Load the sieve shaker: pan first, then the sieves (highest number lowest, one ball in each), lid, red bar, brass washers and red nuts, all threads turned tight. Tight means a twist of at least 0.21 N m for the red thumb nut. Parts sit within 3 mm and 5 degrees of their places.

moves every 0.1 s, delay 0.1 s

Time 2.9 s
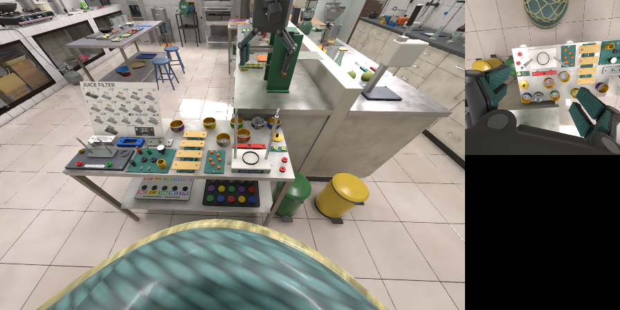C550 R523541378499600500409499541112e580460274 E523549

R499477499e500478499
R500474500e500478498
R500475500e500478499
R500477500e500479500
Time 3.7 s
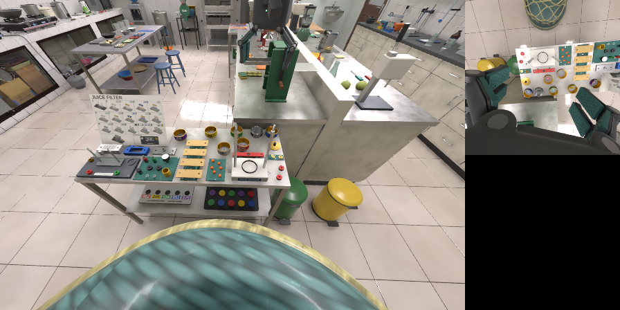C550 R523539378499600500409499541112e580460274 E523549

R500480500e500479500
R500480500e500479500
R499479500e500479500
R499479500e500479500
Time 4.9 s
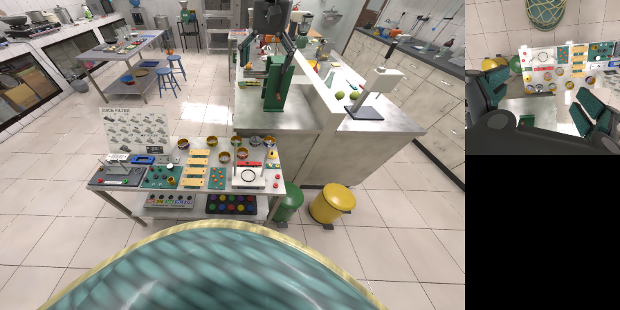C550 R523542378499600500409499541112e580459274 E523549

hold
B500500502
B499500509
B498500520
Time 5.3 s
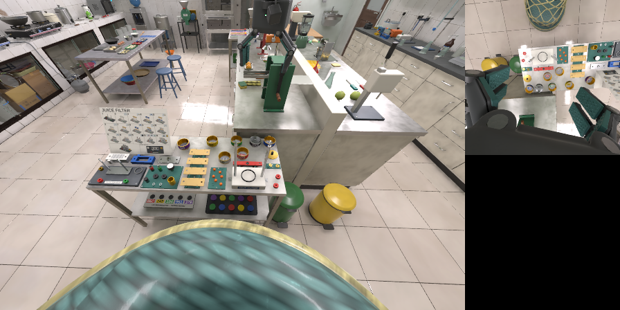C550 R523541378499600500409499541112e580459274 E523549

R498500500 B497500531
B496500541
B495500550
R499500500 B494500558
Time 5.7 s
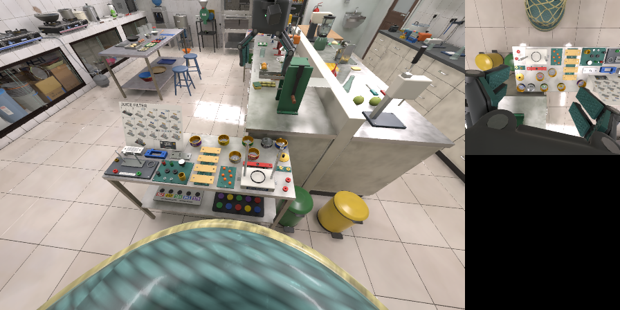C550 R523541378499600500409499541112e581459273 E523549

B494500565
R498499500 B493500571
B493499575
B492499579
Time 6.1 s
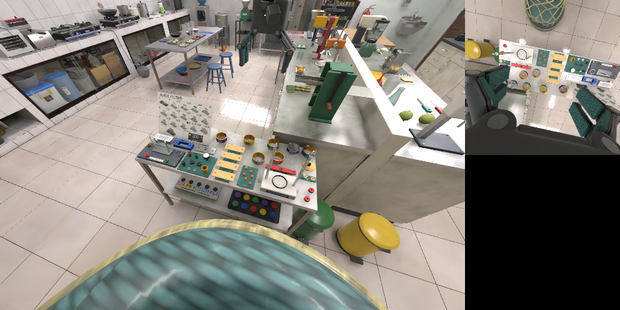C550 R523541378499600500409499541112e581459272 E523549

B492499581
B492499580
B493499579
B493499577
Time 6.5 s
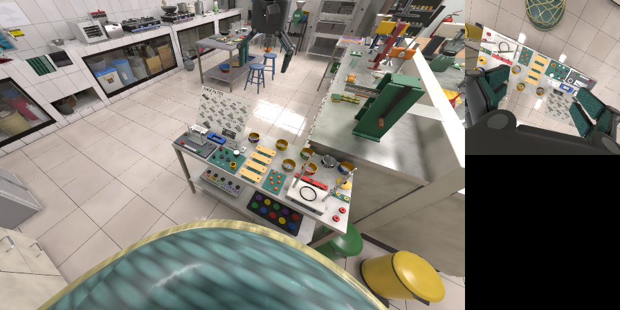C550 R523541378499600500409499541112e581459272 E523549

B493499573
B493499567
B494500560
B495500552
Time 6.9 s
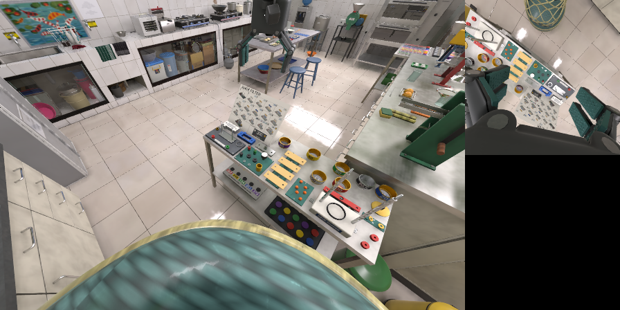C550 R523541378500600500409499541112e581459273 E523549

B496500544
R501500500 B497500534
R501500499 B498500525
B498500514
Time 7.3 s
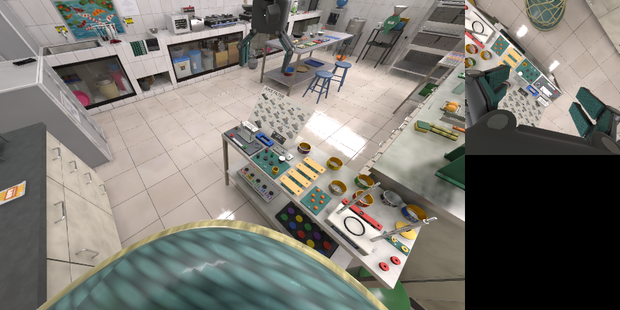C550 R523541378500600500409499541112e580459273 E523549

R502500499
hold
hold
R500500501
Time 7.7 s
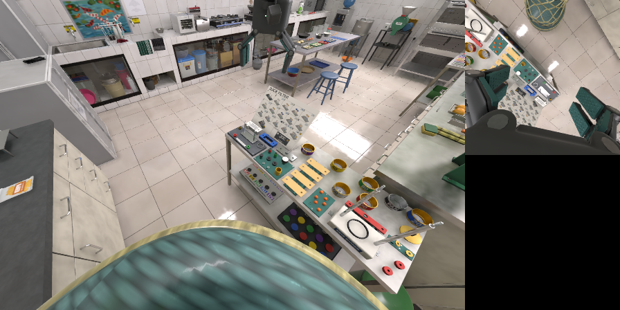C550 R523541378499600500409499541112e579459274 E523549

hold
hold
hold
E494500
E474498
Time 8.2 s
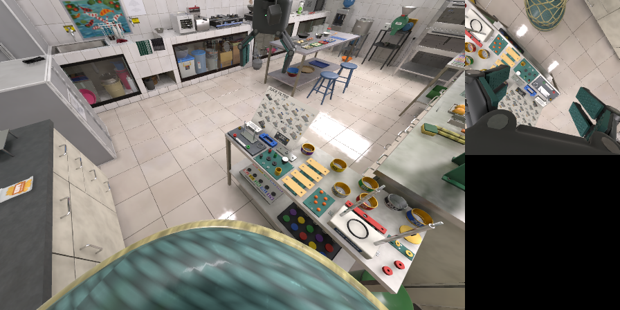C550 R523541378499600500409499540112e580459274 E523549

E444495
E410492
E380490
E360489
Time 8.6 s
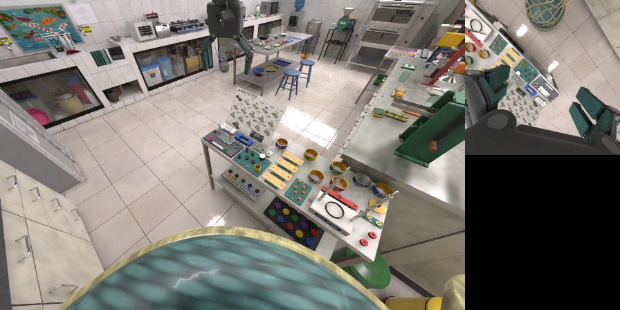C548 R486542379499600500401499516112e567460293 E509548

E354488
E360489
E379490
E409493
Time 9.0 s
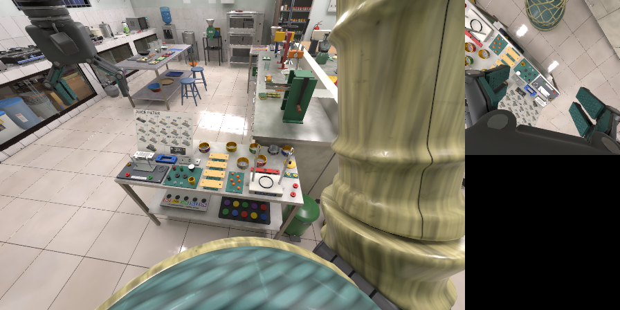C546 R404543345499600500410499457112e520461320 E474545

E445496
hold
hold
hold
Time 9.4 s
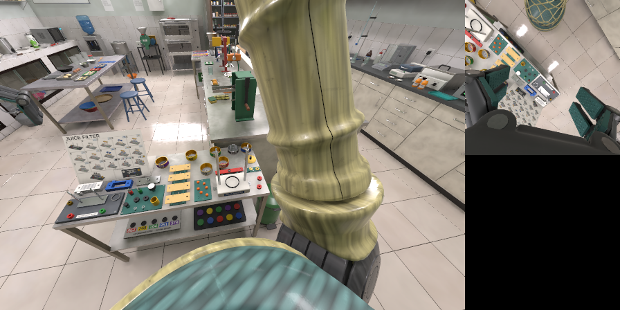C544 R380543318499600500423499436112e498461322 E460544

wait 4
R501501501
R502505504
R504511509499500499500e499500500
R506516514498501498500e499500498
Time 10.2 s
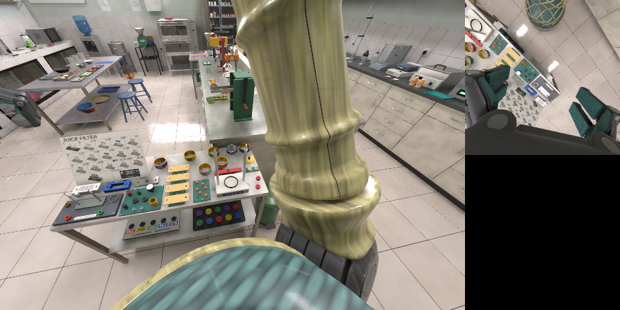C544 R379544318499600500424499436112e497461323 E459544

R509521519498501498500e499500499
R512525523498501498500e500500500
R516530528498501497500e500499499
R520533532497502497500e499500499
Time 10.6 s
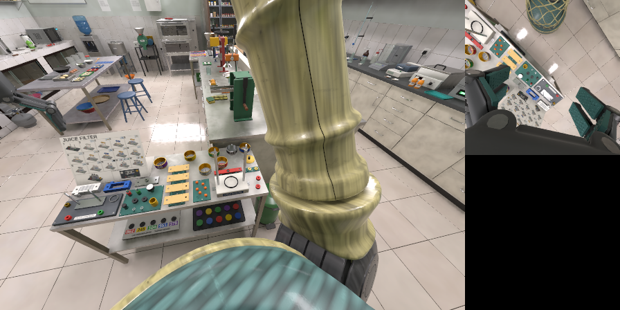C544 R383553326502600497423499436112e497461323 E459544

R524535535497503497500e500500499
R529537538497503498500e501499499
R534538541497504498500e501499498
R538537544498505499500e501499498
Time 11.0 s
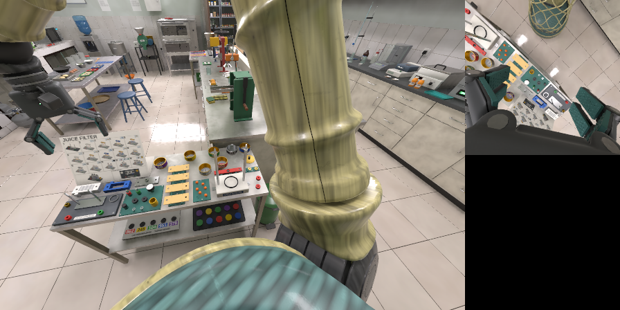C544 R393568341506599491421499439112e498461323 E459544

R543537545498505499500e501499498
R548534545498506499500e501498498
R552532544499507500500e501498497
R555529543500508500500e502498496
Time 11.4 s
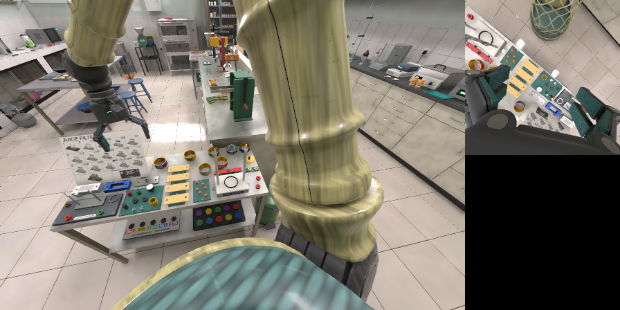C544 R412584360506599487416498446112e498461323 E459544

R559527542501508500500e501498496
R561524540502508501500e501497495
R562520537503508501500e501497495
R562516533504509500500e501497495
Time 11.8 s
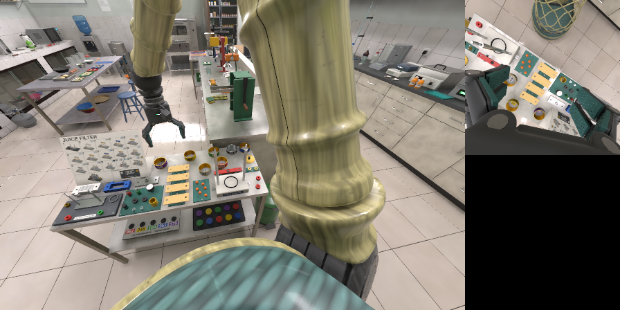C544 R437596378503599486410496456112e500460323 E459544

R561513528504509500500e500498495
R559511525504508500500e500498494
R557508522505507500500e499498494
R553506518505507499500e499498495
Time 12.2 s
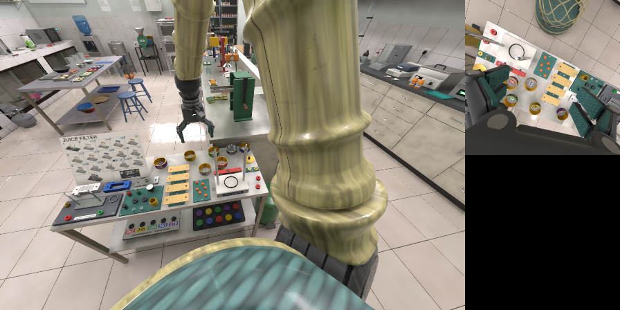C544 R463603391500600490405497468112e502459322 E459544

R547503514504506499500e499498495
R541502510504506499500e498499495
R535501508504505499500e498498495
R528501506503504499500e498499497
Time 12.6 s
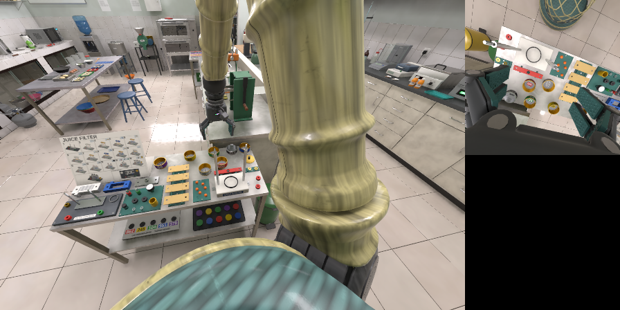C544 R484605398499600496403498477112e503458321 E459544

R520500504502503499500e498500498
R513500502e497500498
R505500500501500499500e497500498
hold
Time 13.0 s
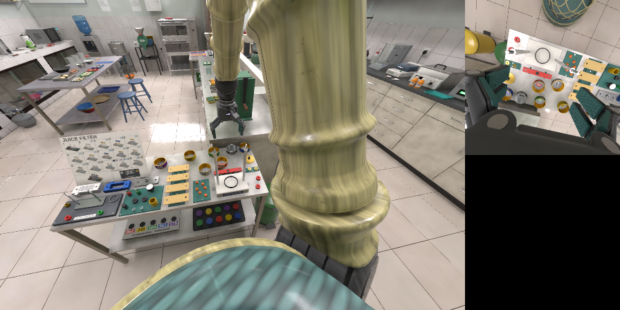C544 R494605400499600499402499482112e503458320 E459544

R499499500
hold
hold
hold
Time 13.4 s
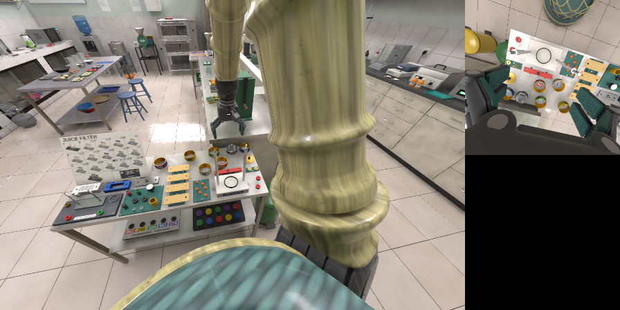C544 R495605400500600500402500482112e502458320 E459544

hold
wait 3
R501507509500502500500
R502514520500504500500
R502522531500506500500
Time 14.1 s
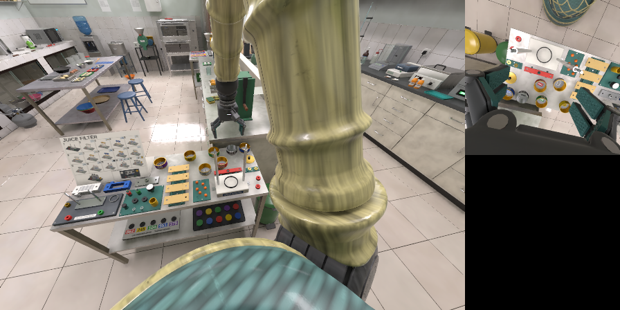C544 R495607403500600500401500483112e502459322 E459544

R502527537500507500500
R503530540500508500500
R503532541501509500500
R503535542501510500500
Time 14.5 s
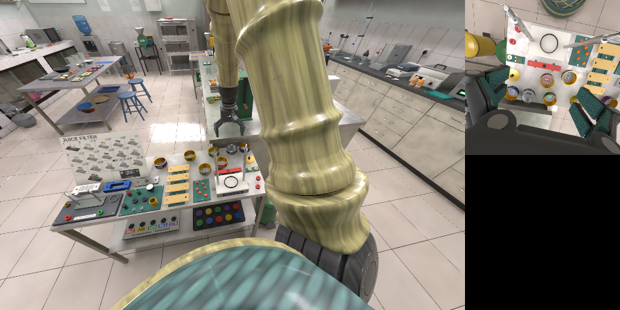C544 R496618419500600499400500494112e499468338 E459544

R503537541501511500500
R503539539501512500500
R502540537501512500500
R502542535501512500500
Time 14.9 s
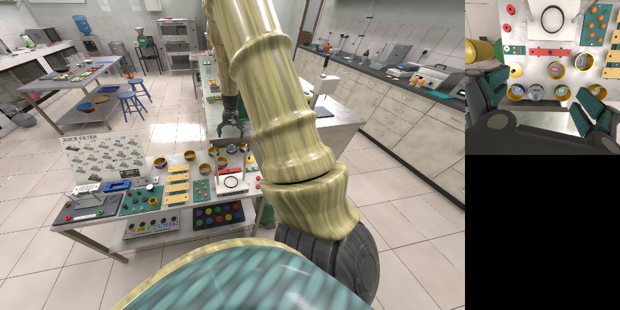C544 R497635436500600499401500511112e496484355 E459544

R501543533501512500500
R501544531501511500500
R500545530501511500500
R500546528501511500500
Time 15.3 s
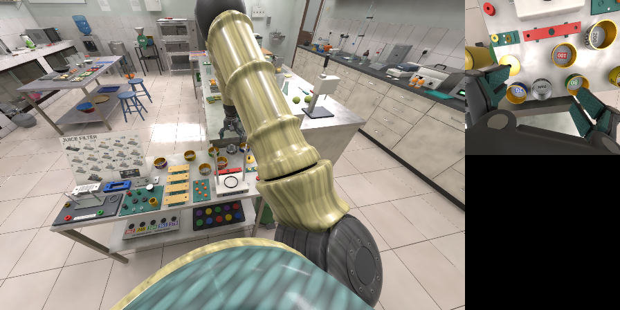C544 R498653450500600499404500528112e493502370 E459544

R500546526501510500484e493547524
R500543523501509500500e494544520
R499539521501508500500e497541517
R498532517501506500500e499535514
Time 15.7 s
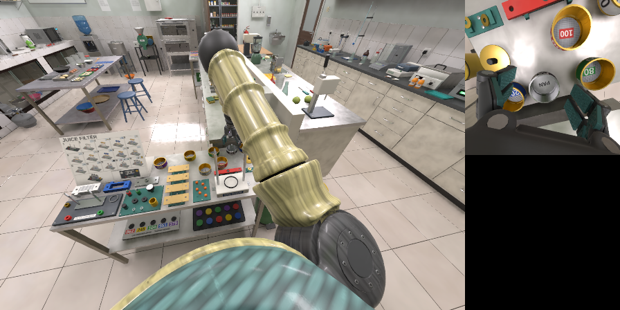C545 R498673461500600499409501541096e490523381 E459544

R498526513501504500500e499528510
R498514507e499515505
R499504502501501501500e500505502
Re501499500
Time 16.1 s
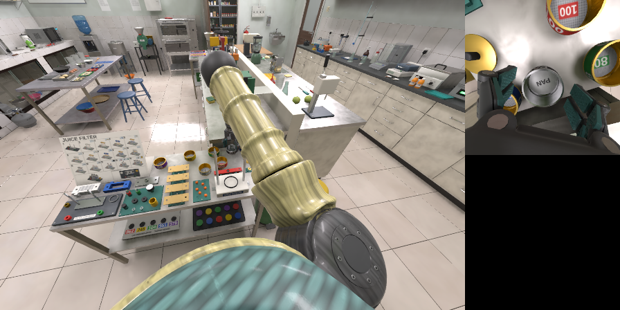C545 R498682466500600499411501546096e490535385 E459544

hold
hold
hold
hold
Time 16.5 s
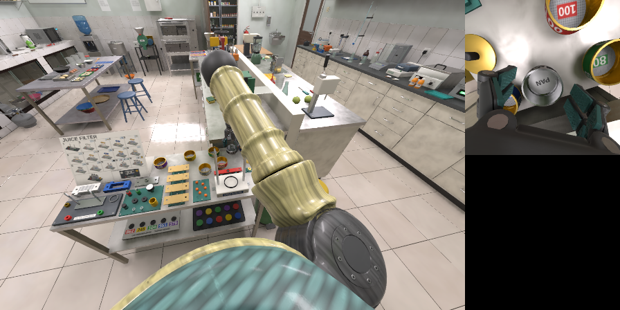C545 R498682466500600500411500546096e490535386 E459544

hold
hold
hold
R499499499
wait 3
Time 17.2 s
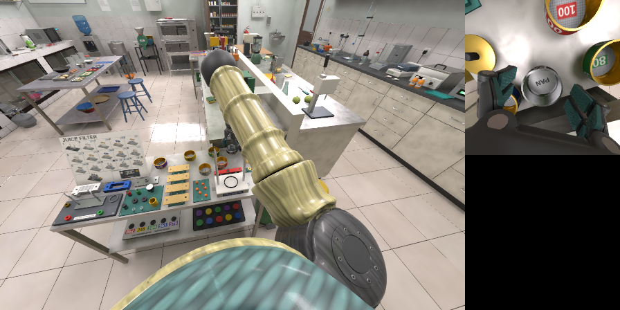C544 R498681466500600500411500546096e490535386 E459544

R499507500
R498513500
R499516500
R499514500
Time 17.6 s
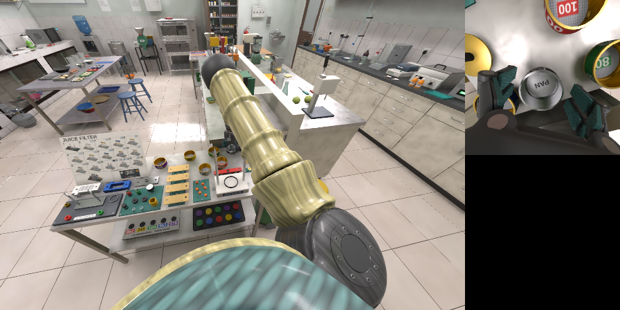C544 R497685466500600500411500546096e490537386 E459544

R500510499
R500506499
hold
hold
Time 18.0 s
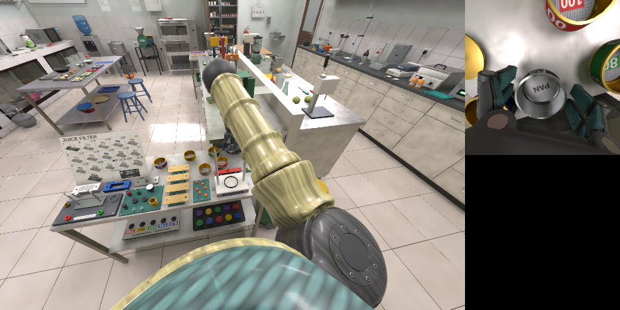C544 R497690466500600500411500546096e490541388 E459544

R500499500500500500460
R500499500500500500460
R500499499500500500460
R500500499500500500460
